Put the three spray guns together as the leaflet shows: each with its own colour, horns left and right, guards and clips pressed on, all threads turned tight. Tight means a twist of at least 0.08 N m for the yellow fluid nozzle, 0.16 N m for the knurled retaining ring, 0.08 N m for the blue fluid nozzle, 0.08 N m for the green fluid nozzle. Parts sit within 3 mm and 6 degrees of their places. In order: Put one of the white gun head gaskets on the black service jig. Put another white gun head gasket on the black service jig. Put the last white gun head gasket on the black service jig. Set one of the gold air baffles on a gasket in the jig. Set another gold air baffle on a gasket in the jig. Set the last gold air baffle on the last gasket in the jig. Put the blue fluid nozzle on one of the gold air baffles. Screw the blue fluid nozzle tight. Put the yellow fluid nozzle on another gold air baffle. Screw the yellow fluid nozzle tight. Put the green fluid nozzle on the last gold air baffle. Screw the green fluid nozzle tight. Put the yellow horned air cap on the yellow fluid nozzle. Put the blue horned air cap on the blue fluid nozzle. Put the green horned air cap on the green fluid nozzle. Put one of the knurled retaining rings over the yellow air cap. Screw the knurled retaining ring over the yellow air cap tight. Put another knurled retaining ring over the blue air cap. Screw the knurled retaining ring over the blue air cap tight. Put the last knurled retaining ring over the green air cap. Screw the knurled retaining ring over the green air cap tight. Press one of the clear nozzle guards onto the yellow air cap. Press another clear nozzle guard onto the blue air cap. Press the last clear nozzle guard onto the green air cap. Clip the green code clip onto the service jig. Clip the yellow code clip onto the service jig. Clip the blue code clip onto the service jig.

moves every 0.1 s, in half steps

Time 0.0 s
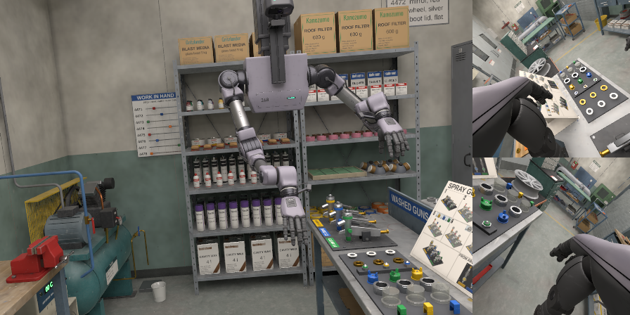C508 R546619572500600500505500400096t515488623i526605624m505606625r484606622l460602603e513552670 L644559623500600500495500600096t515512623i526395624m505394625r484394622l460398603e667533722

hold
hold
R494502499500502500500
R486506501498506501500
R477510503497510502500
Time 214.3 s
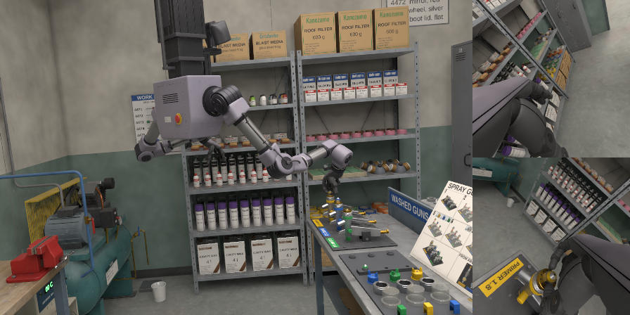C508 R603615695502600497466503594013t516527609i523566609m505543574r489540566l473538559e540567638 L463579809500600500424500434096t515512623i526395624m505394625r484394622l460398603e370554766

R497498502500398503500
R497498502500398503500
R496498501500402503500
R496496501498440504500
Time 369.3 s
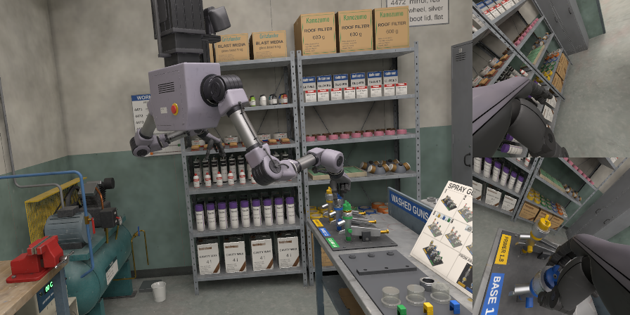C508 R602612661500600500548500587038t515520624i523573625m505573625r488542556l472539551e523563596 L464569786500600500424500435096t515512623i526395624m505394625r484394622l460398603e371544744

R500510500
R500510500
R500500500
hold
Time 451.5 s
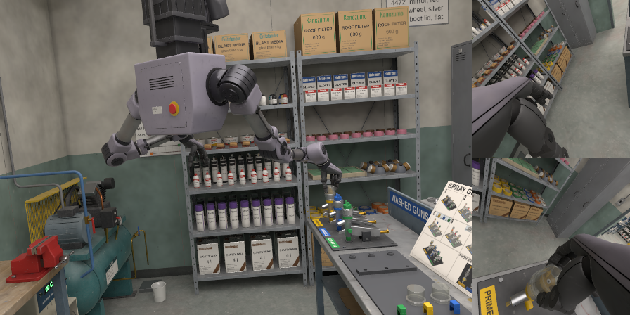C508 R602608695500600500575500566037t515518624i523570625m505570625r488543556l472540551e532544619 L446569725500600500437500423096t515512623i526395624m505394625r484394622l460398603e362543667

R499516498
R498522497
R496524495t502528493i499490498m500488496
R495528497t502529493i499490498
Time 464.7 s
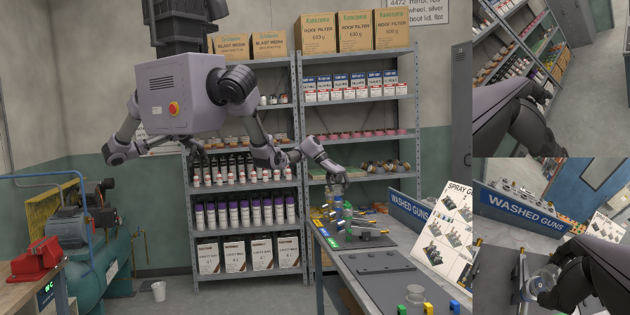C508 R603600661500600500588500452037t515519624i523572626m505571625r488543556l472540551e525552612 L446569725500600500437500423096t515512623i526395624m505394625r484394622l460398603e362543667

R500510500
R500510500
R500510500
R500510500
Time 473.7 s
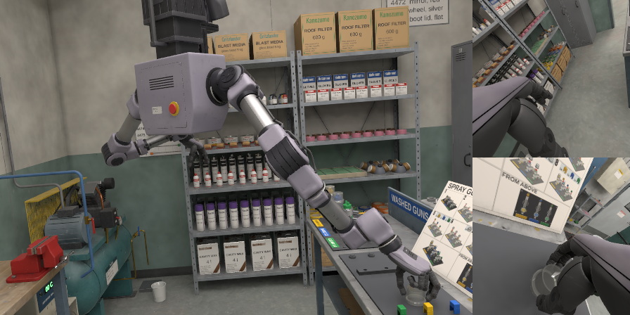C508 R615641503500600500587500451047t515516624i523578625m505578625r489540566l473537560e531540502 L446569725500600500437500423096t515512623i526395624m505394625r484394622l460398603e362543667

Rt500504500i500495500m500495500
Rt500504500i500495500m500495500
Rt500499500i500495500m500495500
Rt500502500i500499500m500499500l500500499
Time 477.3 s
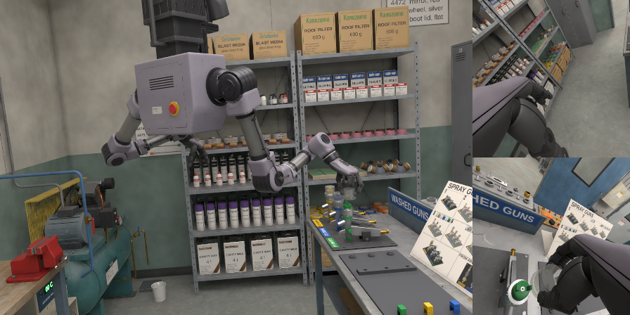C508 R604595622499600500587501451037t515520624i523572625m505572625r488543555l472540551e523567582 L446569725500600500437500423096t515512623i526395624m505394625r484394622l460398603e362544667

R498514540
R500526516
R500522500
hold
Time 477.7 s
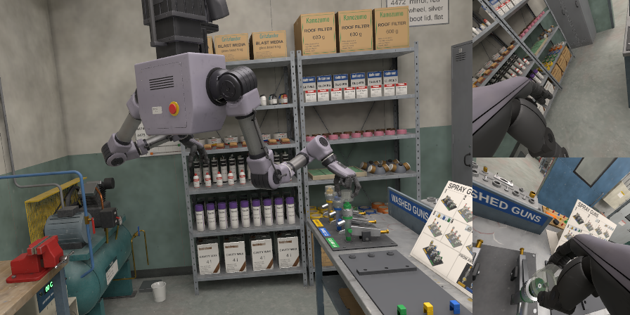C508 R603598627499600500587501451037t515520624i523572625m505572625r488543555l472540551e522566587 L446569725500600500437500423096t515512623i526395624m505394625r484394622l460398603e362543667

hold
hold
hold
R500504500502500499500
R500508500
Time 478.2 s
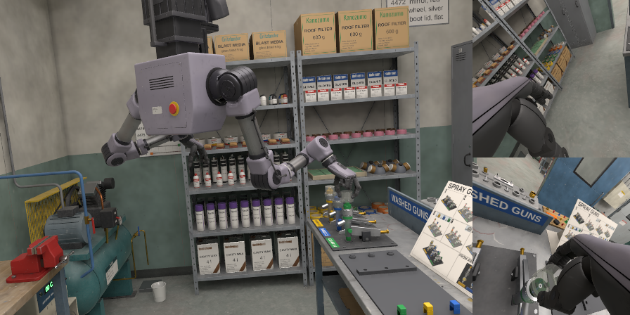C508 R604599627500600500587501451037t515520624i523572625m505572625r488543555l472540551e522567586 L446569725500600500437500423096t515512623i526395624m505394625r484394622l460398603e362543667

R499510498
R500510500499500498500
R500510500
R500510500
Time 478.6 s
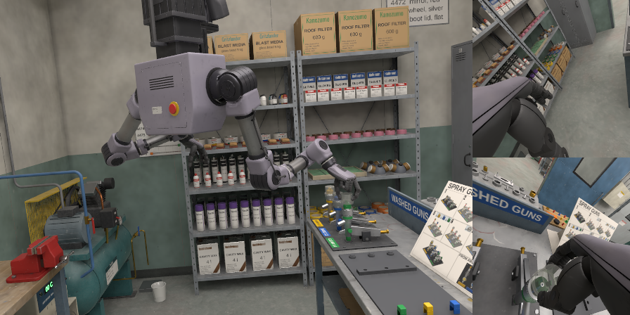C508 R603601627500600500587500451037t515520624i523572625m505572625r488543555l472540551e521567586 L446569725500600500437500423096t515512623i526395624m505394625r484394622l460398603e362543667

R500512500
R500512500
R500510500
R500510500
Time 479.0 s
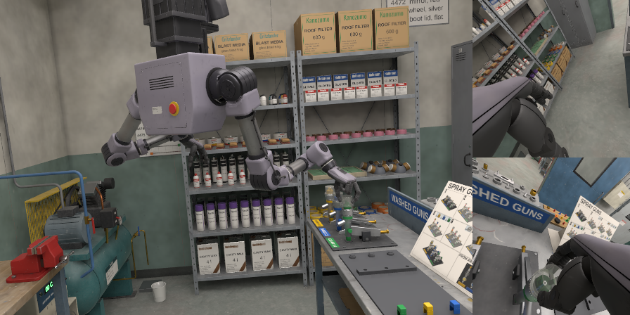C508 R603604627500600500587500451037t515520624i523572625m505572625r488543555l472540551e521567586 L446569725500600500437500423096t515512623i526395624m505394625r484394622l460398603e362543667

R500510500
R499510498
R500512500
R500512500
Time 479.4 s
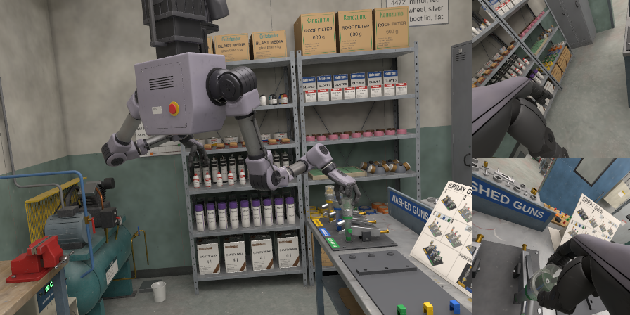C508 R603606627500600500587500451037t515520624i523572625m505572625r488543555l472540551e520567585 L446569725500600500437500423096t515512623i526395624m505394625r484394622l460398603e362543667

R500510500
R500510500t502526493
R500510500
R500512500
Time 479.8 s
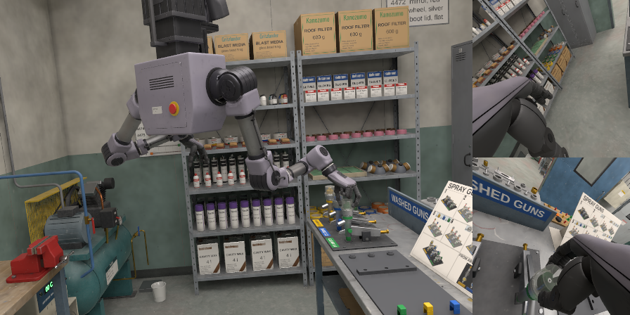C508 R604608627501600500587499451037t514520624i523572625m505572625r488543555l472540551e520567585 L446569725500600500437500423096t515512623i526395624m505394625r484394622l460398603e362543667

R500516500
R499520498
R497524500
R497528500
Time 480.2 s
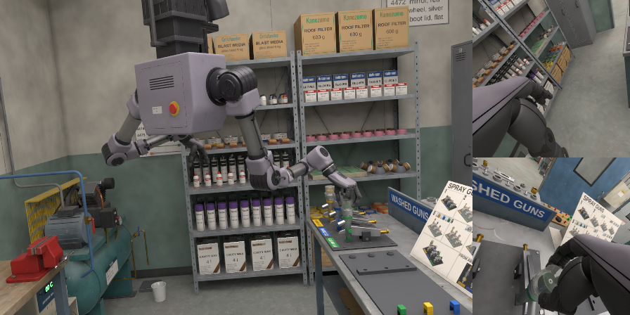C508 R604608627501600500587499451037t513519624i523570625m505571624r488543555l472540551e520567585 L447569725500600500437500423096t515512623i526395624m505394625r484394622l460398603e362543667

R496530498
R496532498
R494536499
R497500500500500500500
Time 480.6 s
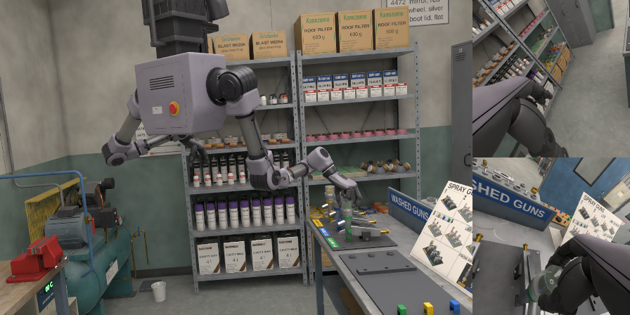C508 R604609627501600500587499451037t513517624i522568625m505570623r488543555l472540551e520567585 L447569725500600500437500423096t515512623i526395624m505394625r484394622l460398603e362543667

R494500499
R498504501500498500500
hold
R498504501501500502500
hold
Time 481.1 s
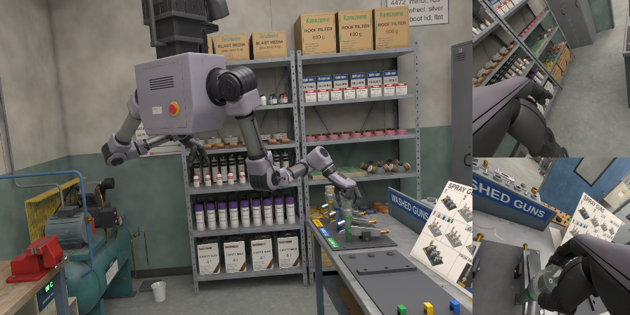C508 R604609627501600500587499451037t513518624i523570625m505571624r488543555l472540551e520567585 L446569725500600500437500423096t515512623i526395624m505394625r484394622l460398603e362543667

R497504500t502522496i499490498m500490498
Rt501508499i500496499m500496499
R497502500t500499500i500501500m500500499
Rm500501500
Rt500499500
Ri500501500m500501501
R498498501t500498500i500502500m500502500
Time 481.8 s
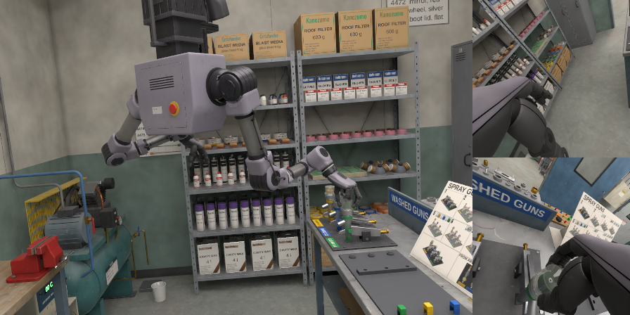C508 R604609627501600500587499451042t513516624i523572625m505573624r488543555l472540551e520567585 L446569725500600500437500423096t515512623i526395624m505394625r484394622l460398603e362543667

R498486501t500495500i501508500m500507500r500499503l500499502
R500474500t501493500i501512500m500512500r500498506l500499504
R500458500t501495500m500509501r500497507l500499504
R500446500t501498500i500504500m500504501r500498506l500499505
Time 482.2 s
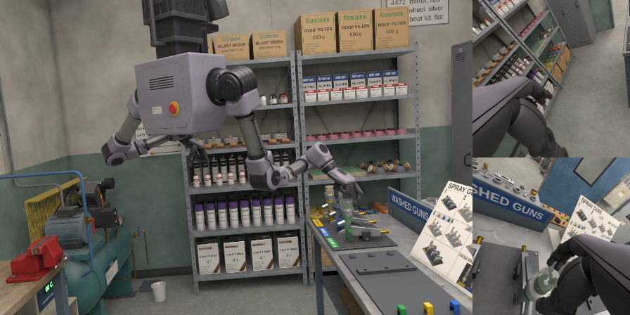C508 R603603627501600500587500451058t514510624i524583625m505584625r489541561l473539554e521567585 L446569725500600500437500423096t515512623i526395624m505394625r484394622l460398603e362543667

R500456500t501500500r500499505l500499504
R500474500m500499500r500500503l500499504
hold
hold
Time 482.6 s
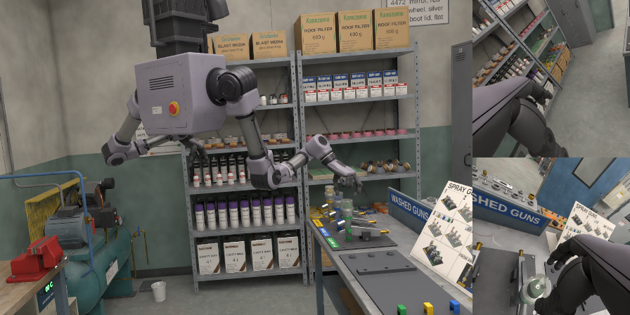C508 R603597627501600500587500451058t515510624i524584625m505584625r489540565l473538559e521567586 L446569725500600500437500423096t515512623i526395624m505394625r484394622l460398603e362543667

hold
B502500498
B511501492
B523502483
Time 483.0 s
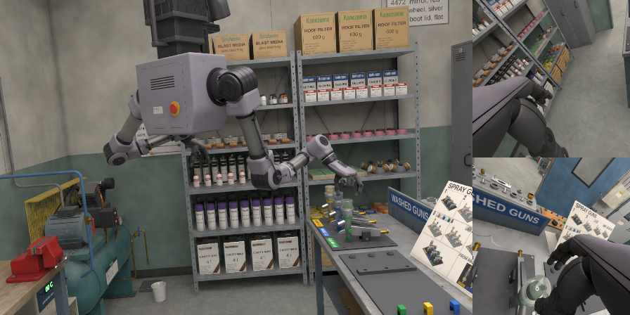C508 R605597627501600500587500450058t515510624i524584625m505583625r489540566l473538560e522567587 L450569727500600500435500424096t515512623i526395624m505394625r484394622l460398603e363543670

B536502473
B547503465
B556503458
B560503454
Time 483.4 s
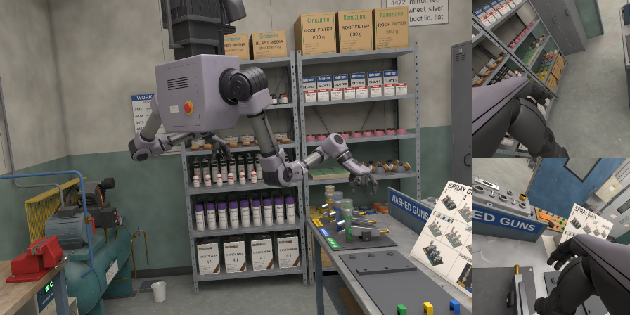C508 R622597627501600501580500441058t515510624i524584625m505583625r489540566l473538560e533567595 L479569744500600500427500431096t515512623i526395624m505394625r484394622l460398603e384544694

B562502453
B564502452
B560503454
B554503458
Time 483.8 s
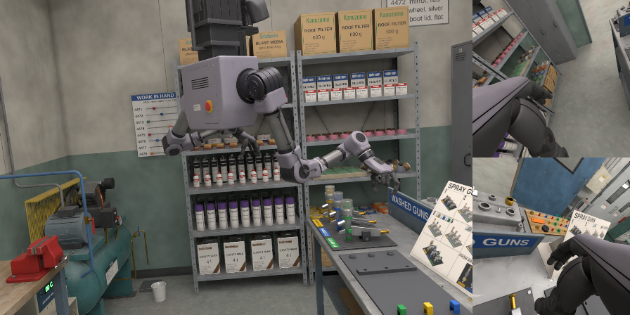C508 R642597624501600500571500430058t515510624i524584625m505583625r489540566l473538560e550567605 L517569760500600500418500442096t515512623i526395624m505394625r484394622l460398603e416544724

B546502465
L499502498 B535502473
R499500498 B523501482
B511501492
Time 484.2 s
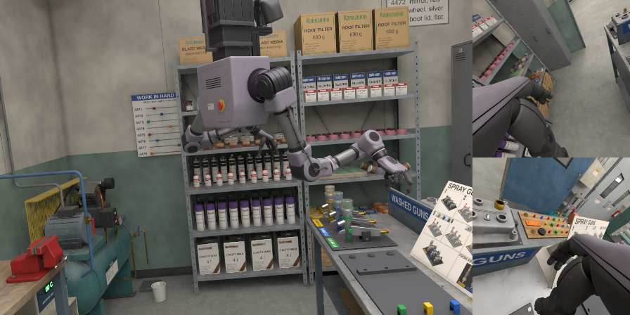C508 R653596621501600500566500425058t515510624i524584625m505583625r489540566l473538560e561567610 L538569766500600500414500449096t515512623i526395624m505394625r484394622l460398603e438544740

hold
R496502498
hold
hold
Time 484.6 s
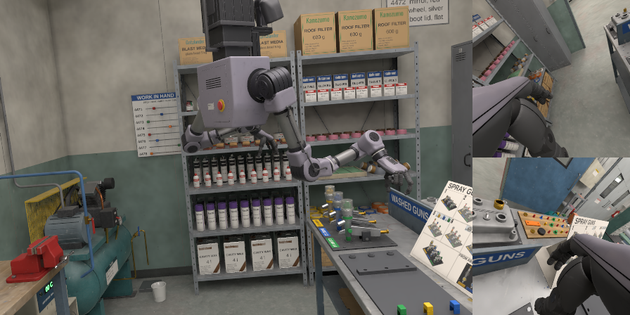C508 R652597621501600500566500425058t515510624i524584625m505583625r489540566l473538560e561567610 L537569766500600500414500448096t515512623i526395624m505394625r484394622l460398603e438543740

hold
R490506475500504500500t500501500i500499500m500499500
R479512448500510503500t500505500i500496500m500495500
R468520421500514503500t500508500i499492500m500492500
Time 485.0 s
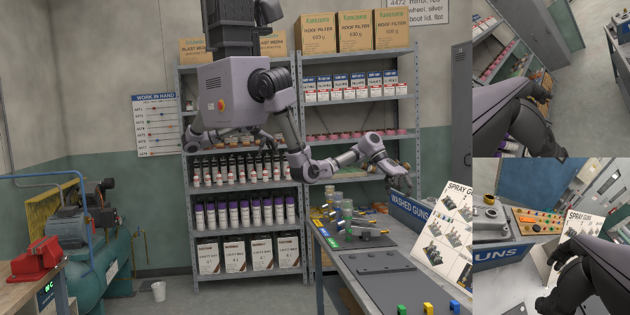C508 R649598613500600500562500422053t515513624i524581625m505581625r489540566l473538560e560568605 L537569766500600500414500448096t515512623i526395624m505394625r484394622l460398603e438543740

R461522406500516500500t500510500i499490500m500490500
R458524401500516500500t500502500i500496500m500499500
R458524398500516500500t500507499i500497499m500497499l500500499
R461524398500518500500t500499500i500498500m500498500l500499500
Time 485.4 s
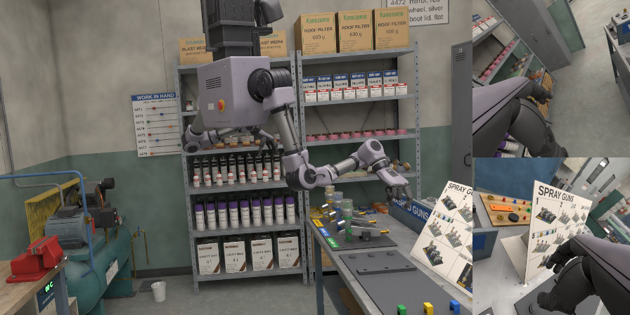C508 R640604591500600501552500415039t515520624i523574625m505575625r489540566l473538559e553570585 L537569766500600500414500448096t515512623i526395624m505394625r484394622l460398603e438543740

R459524400498518501500t500503500i500495500m500495500
R459524400498516501500i500499500m500499500
R459524400500514500500t501511498i500496499m500496499r500500499l500501499
R458524398500516500500t500501500i500499500m500499500r500500501l500501500
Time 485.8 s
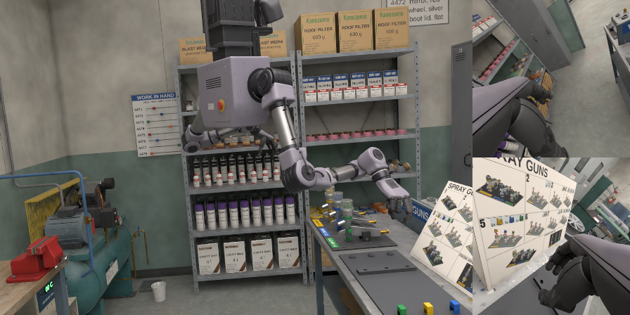C508 R631609569500600500541500409030t515526623i523570625m505570625r489540565l473538559e547564560 L537569766500600500414500448096t515512623i526395624m505394625r484394622l460398603e438543740

R458522398500516500500t500500501i500501500
R461522401500514500500t500507499i500496500m500496499r500500499l500500499
R461522401498514501500t500499500i500500501m500499500r500501500l500499500
R459524400498516501500t500499500
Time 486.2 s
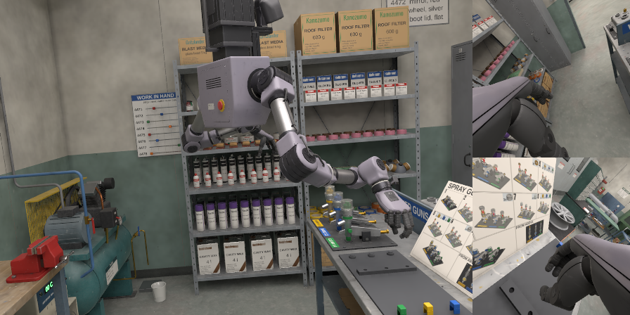C508 R623614547500600500530500405027t515527624i522569626m505568625r489540565l473537559e543550537 L537569766500600500414500448096t515512623i526395624m505394625r484394622l460398603e438543740

R459522400500516500500i500502500m500502501r500500501l500500501
R461522401500516500500
R461522398500516500500
R461522398500516500500
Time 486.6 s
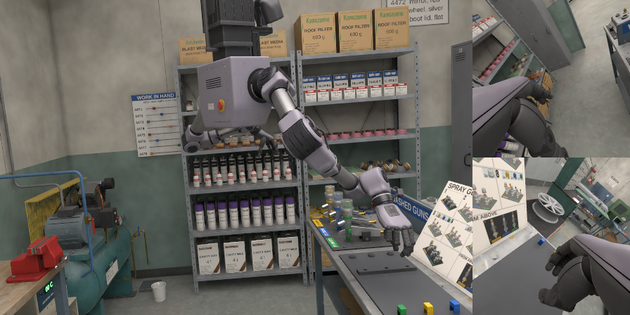C508 R614620524500600500518500402031t515524624i523570625m505570625r489540566l473538560e545530521 L537569766500600500414500448096t515512623i526395624m505394625r484394622l460398603e438543740

R459522400501516502500
R461522401500518500500
R458522398500518500500
R459522400498518501500
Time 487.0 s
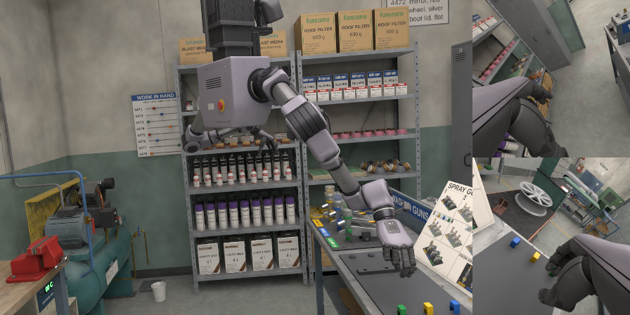C508 R605625502500600500505500400031t515524624i523570625m505570625r489540566l473538560e547518515 L537569766500600500414500448096t515512623i526395624m505394625r484394622l460398603e438543740

R462522403498516501500
R463526420500512500500
R469526438500510500500
R484526467
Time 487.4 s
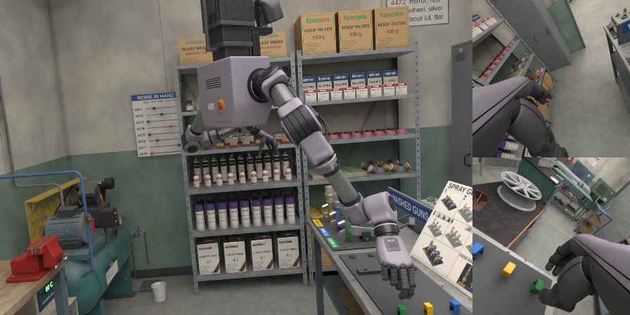C508 R598630486500600501496501400031t515524624i523570625m505570625r489540566l473538560e544520515 L537569766500600500414500448096t515512623i526395624m505394625r484394622l460398603e438543740

R495526491
R498516501
R500504503
hold
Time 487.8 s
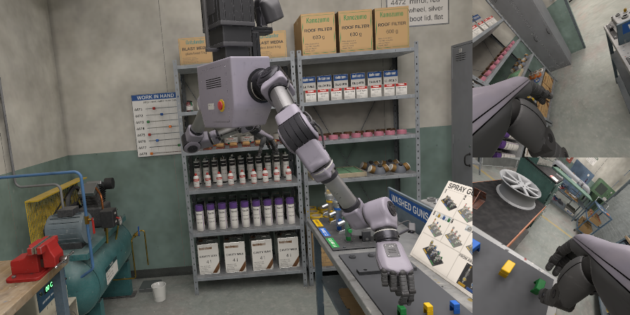C508 R598633486500600500496500400031t515524624i523570625m505570625r489540566l473538560e542525518 L537569766500600500414500448096t515512623i526395624m505394625r484394622l460398603e438543740

hold
R500514500
R502528499
R500532500
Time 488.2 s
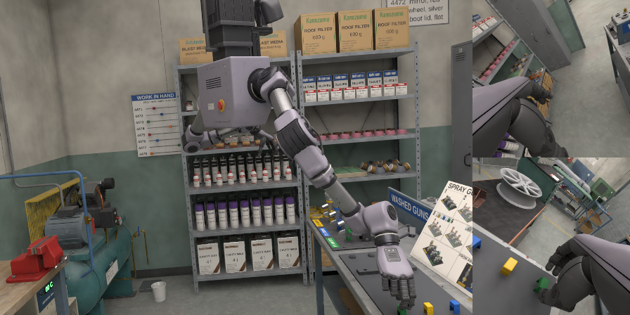C508 R598637486500600501496501400031t515524624i523570625m505570625r489540566l473538560e541530520 L537569766500600500414500448096t515512623i526395624m505394625r484394622l460398603e438543740

R500528500
R500522500
R498516501
R500508500
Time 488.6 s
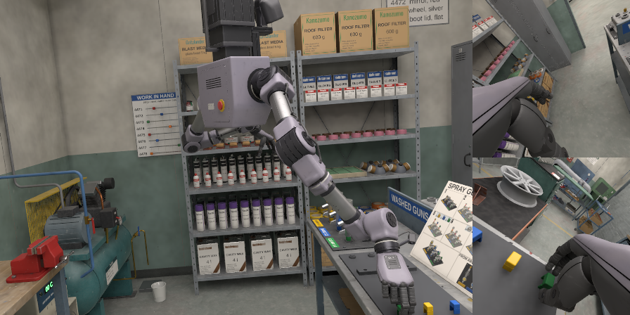C508 R598641486500600500496500400031t515524624i523570625m505570625r489540566l473538560e540536524 L537569766500600500414500448096t515512623i526395624m505394625r484394622l460398603e438543740

hold
R500500500
hold
Rt500502500i500499500m500498500
Rt500505500i500496500m500495500
hold
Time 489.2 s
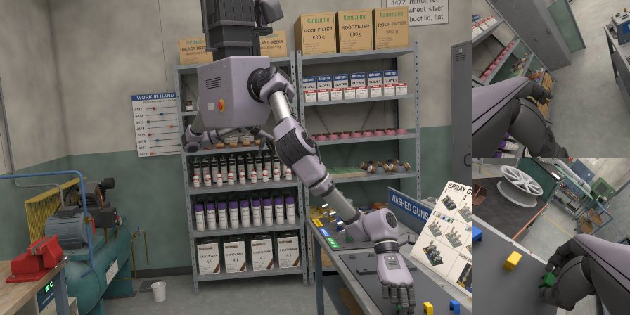C508 R598641486500600500496500400025t515527624i522568625m505567625r489540566l473538560e540537525 L537569766500600500414500448096t515512623i526395624m505394625r484394622l460398603e438543740

Rt500504500i500496500m500495500
Rt500504500i500496500m500495500
Ri500496500m500495500
Rt500499500i500495500m500500499
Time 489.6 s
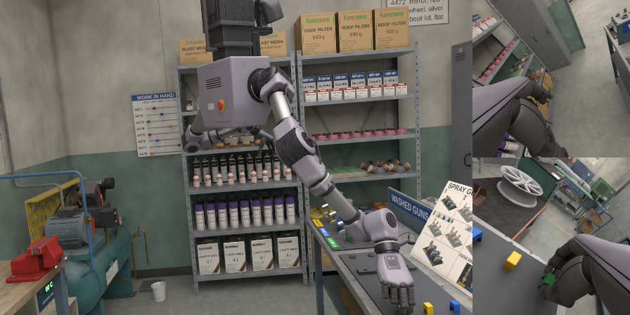C508 R598641486500600500496500400019t515530625i522563625m505563626r489540566l473538560e540537525 L537569766500600500414500448096t515512623i526395624m505394625r484394622l460398603e438543740

Ri500495500m500501499
Rt500506498i500498499m500496498
Rt502521494i500494498m500490497r500500498l500500498
Rt503532488i499488495m500485494r500500497
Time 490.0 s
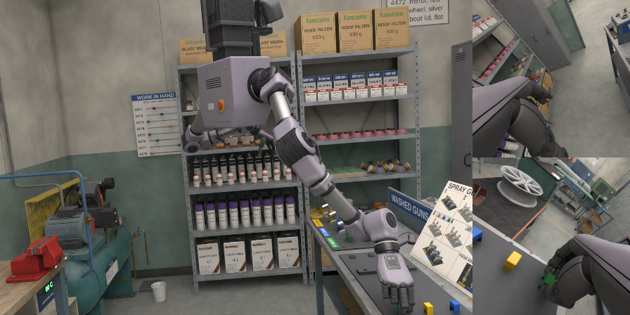C508 R598641486500600500496500400016t515531624i522562625m505562625r489540565l473538559e540537525 L537569766500600500414500448096t515512623i526395624m505394625r484394622l460398603e438543740

Rt504534486i499485494m500484493r500500497l500500497
Rt504532486i499484494m500483492r500500497
R500494500498500501500r500500497l500500498
R500486500r500500497l500500498
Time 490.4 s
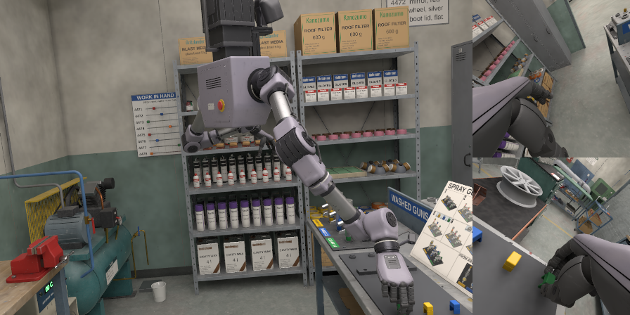C508 R598640486500600500496500400015t515532624i522562625m505562625r489540561l473538556e540536524 L537569766500600500414500448096t515512623i526395624m505394625r484394622l460398603e438543740

R502474499r500500497l500500498
R502464503
R509460524r500501497l500501498
R515462552
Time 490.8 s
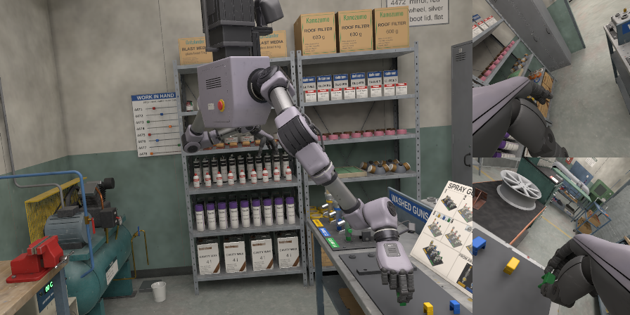C508 R599633489500600499496499400015t515532624i522562625m505562625r488541558l473538554e541528519 L537569766500600500414500448096t515512623i526395624m505394625r484394622l460398603e438543740

R523474581500500500500
R529484599r500501499l500501498
R531492608
R532494609
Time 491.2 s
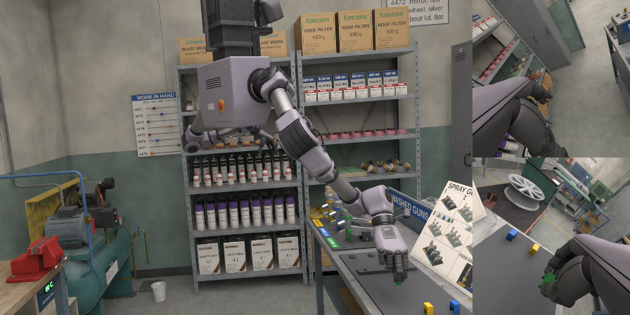C508 R605629510500600499496499400015t515532624i522562625m505562625r488542556l472539551e542530520 L537569766500600500414500448096t515512623i526395624m505394625r484394622l460398603e438543740

R533496606r500501499l500501499
R534496608
R533496606
R532496605
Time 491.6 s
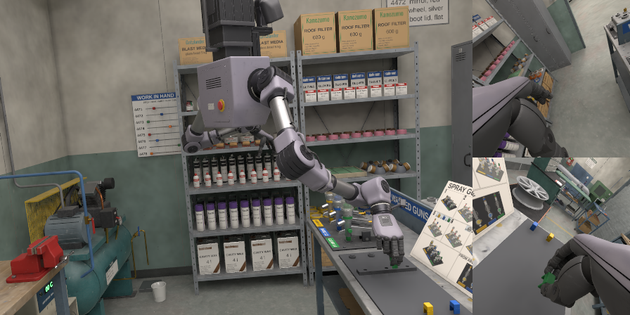C508 R612628534500600499496499400015t515532624i522562625m505562625r488543556l472540551e541547533 L537569766500600500414500448096t515512623i526395624m505394625r484394622l460398603e438544740

R532496605
R533496606
R531496608
R531494608
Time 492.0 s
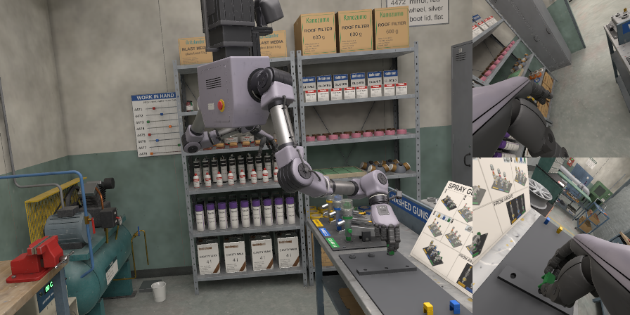C508 R619627557500600499496499400015t515532624i522562625m505562625r488543556l472540551e543562555 L537569766500600500414500448096t515512623i526395624m505394625r484394622l460398603e438544740

R533494606
R534496608
R533496606
R530496603500502500500
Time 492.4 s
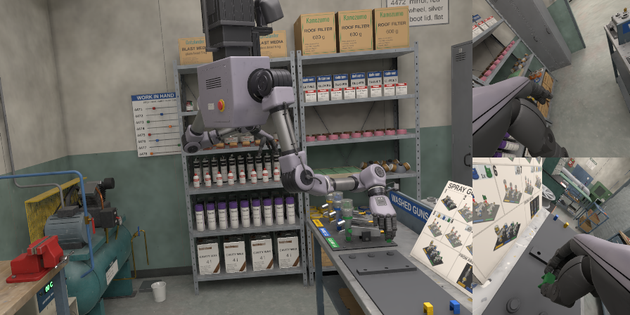C508 R626625581500600499496499400015t515532624i522562625m505562625r488543556l472540551e549570579 L537569766500600500414500448096t515512623i526395624m505394625r484394622l460398603e438544740

R532496605
R533496604
R533496604
R532494605502500499500
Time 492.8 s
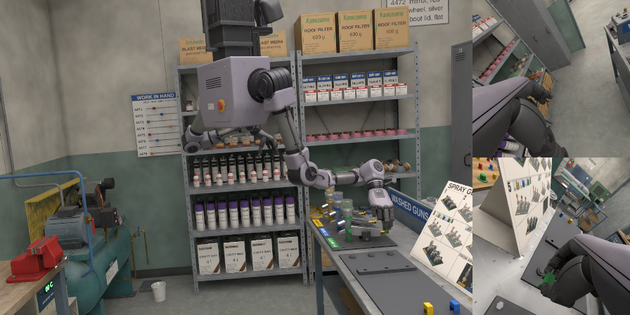C508 R633624604499600499495499400015t515532624i522562625m505562625r488543556l472540551e557569601 L537569766500600500414500448096t515512623i526395624m505394625r484394622l460398603e438544740

R532496605
R531500601
R527510586
R519520564
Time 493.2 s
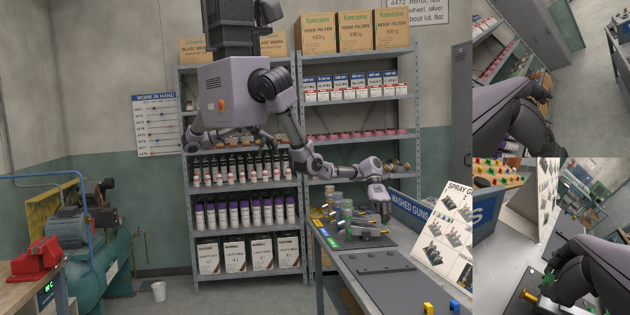C508 R639626625500600499495499400015t515532624i522562625m505562625r488543556l472540551e565563619 L537569766500600500414500448096t515512623i526395624m505394625r484394622l460398603e438544740

R510526533
R503526510
R500518500
hold
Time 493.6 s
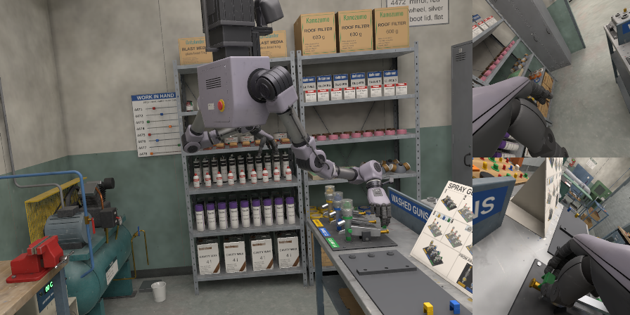C508 R640630627500600500495500400015t515532624i522562625m505562625r488543556l472540551e569560623 L537569766500600500414500448096t515512623i526395624m505394625r484394622l460398603e438543740

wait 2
Rm500482491
hold
R500502500500498500500
R500506500500492500500
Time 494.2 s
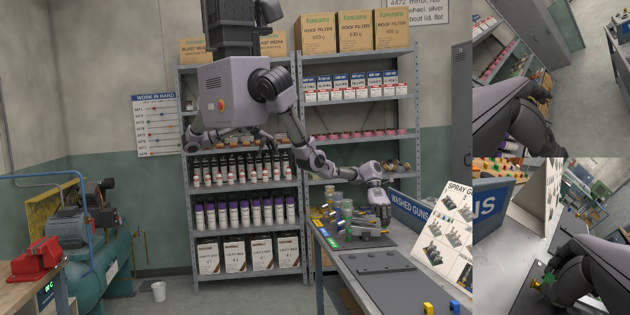C508 R640630627500600500496500400015t515532624i522562625m505562625r488543556l472540551e569560623 L537569766500600500414500448096t515512623i526395624m505394625r484394622l460398603e438543740

R498510501500490500500
R498512501
R500510500
R500510500
